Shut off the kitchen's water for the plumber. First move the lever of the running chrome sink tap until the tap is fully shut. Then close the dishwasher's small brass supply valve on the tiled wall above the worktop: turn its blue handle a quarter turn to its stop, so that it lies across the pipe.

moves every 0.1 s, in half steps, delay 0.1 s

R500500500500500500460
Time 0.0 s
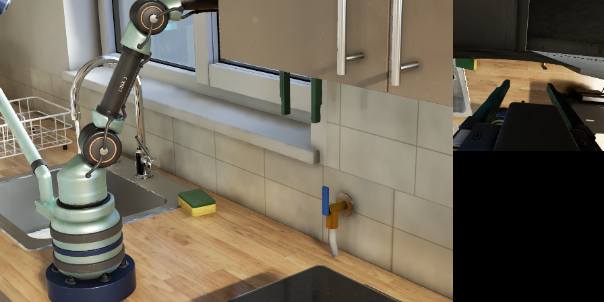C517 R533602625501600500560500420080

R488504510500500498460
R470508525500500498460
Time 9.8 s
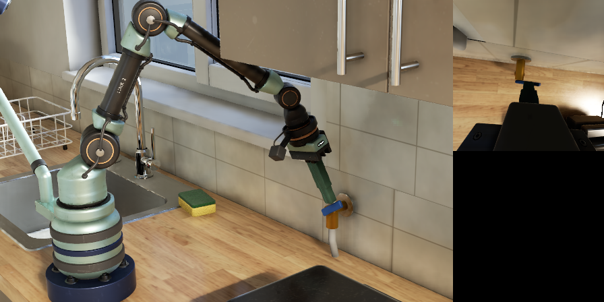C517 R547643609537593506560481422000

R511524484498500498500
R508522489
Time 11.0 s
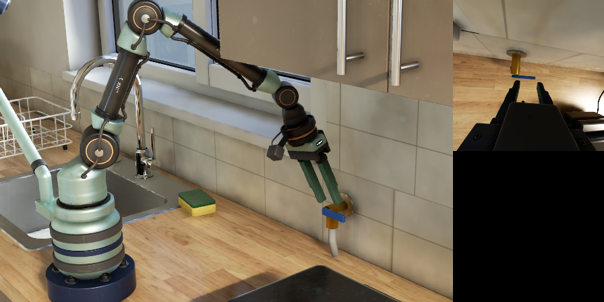C517 R543637605537593505559480422046

R441460490500500500534
R451472492
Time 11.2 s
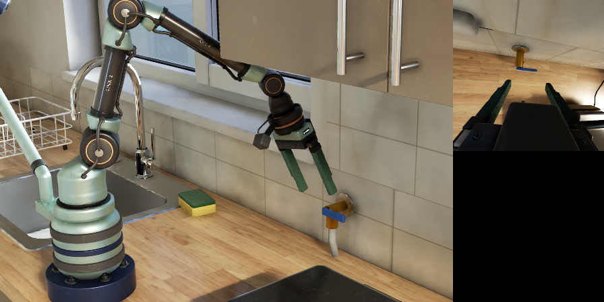C517 R536633604538592505559480422080

R464480495
R480490498
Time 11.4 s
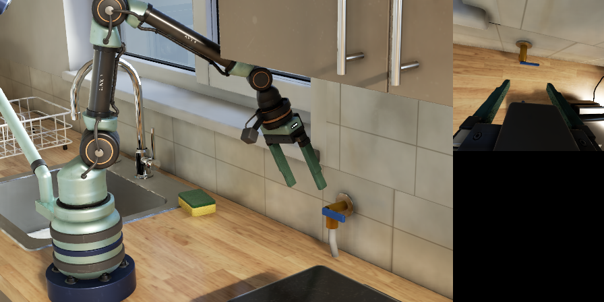C517 R532631603538592505559480422080

R492496500
hold
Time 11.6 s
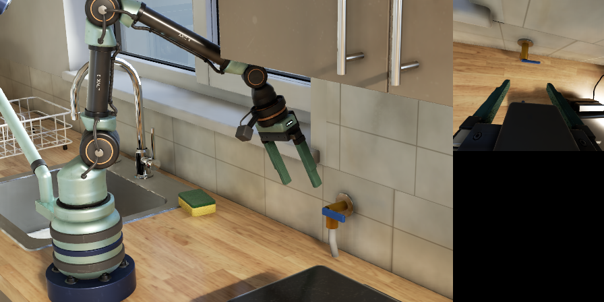C517 R531630603538593505559480422080

R498500500
hold
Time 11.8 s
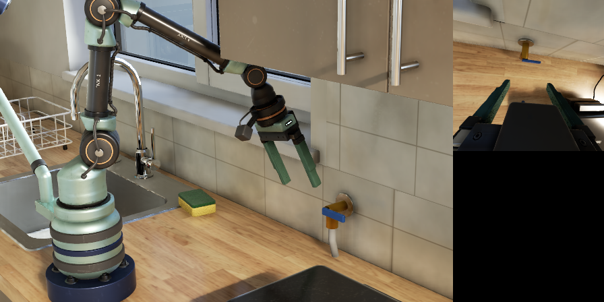C517 R531630603537593505559480422080

hold
hold
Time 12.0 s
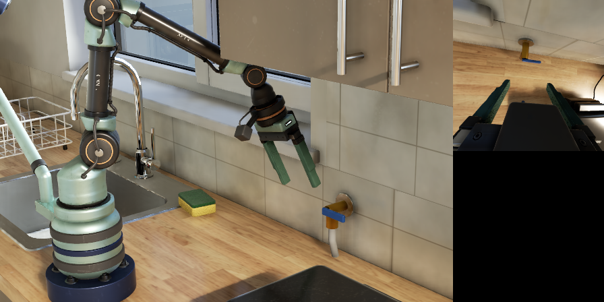C517 R531630603537593505559480422080

hold
hold
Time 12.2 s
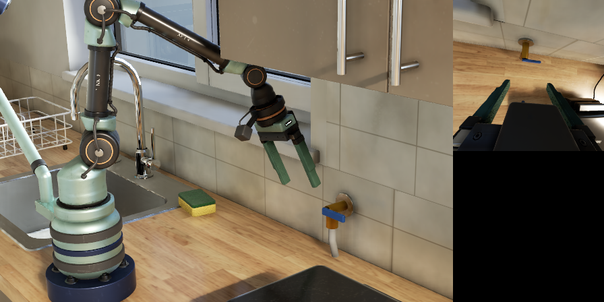C517 R531630603537593505559480422080

hold
hold
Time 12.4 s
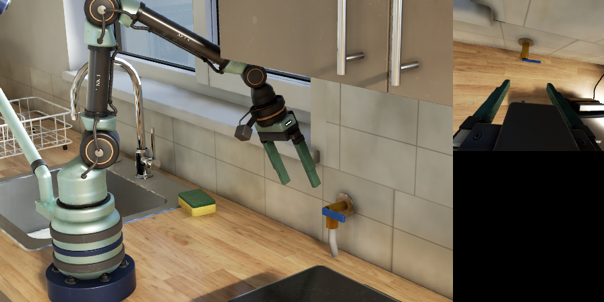C517 R531630603537593505559480422080

hold
hold
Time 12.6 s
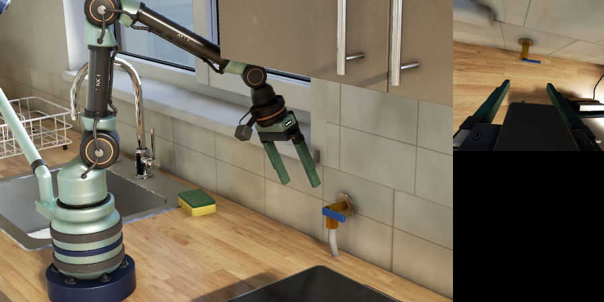C517 R531630603537593505559480422080

hold
hold
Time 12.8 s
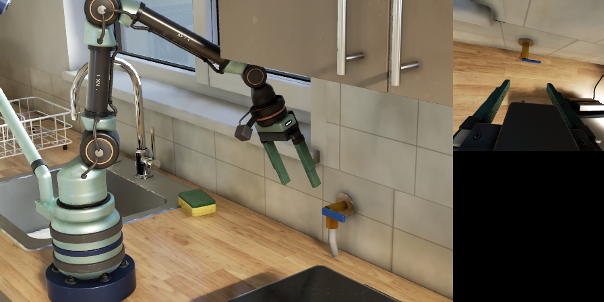C517 R531630603537593505559480422080

hold
hold
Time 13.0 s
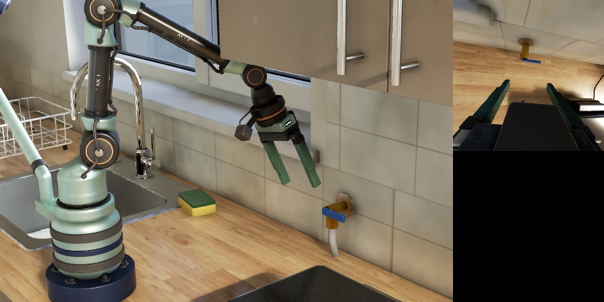C517 R531630603537593505559480422080

hold
hold
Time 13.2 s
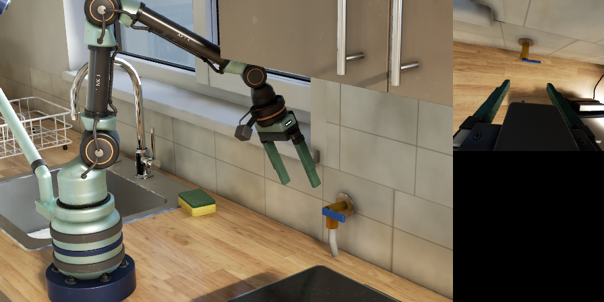C517 R531630603537593505559480422080

done
